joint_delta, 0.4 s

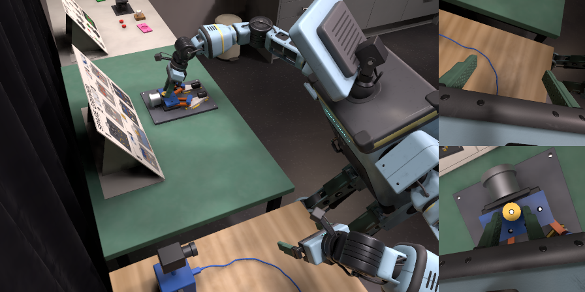R joints 138 61 -114 72 -83 59 10, 649 -512 68, 43 0 -90, 0 -100 0, 36. L joints 66 88 -21 121 126 -70 136, 414 307 160, 18 -68 -71, -97 -26 0, 110. Torso joints 356. Base. Camera 740 711 938, -18 -69 -70, -97 24 1

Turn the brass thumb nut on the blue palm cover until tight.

R573572505570416534627500 B500500500
